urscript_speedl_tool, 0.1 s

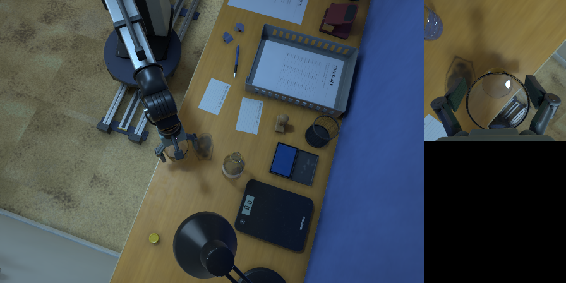R -104 979 265, 13 94 -32, -92 0 -38, 96. Base. Camera 1783, 0 95 30, 100 0 0

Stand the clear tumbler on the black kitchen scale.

speedl(in_tool([-0.001, 0.001, 0.005, 0.03, -0.09, 0.01]), a=5)
rq_move(82)
set_base([0.000, 0.000, 0.00])
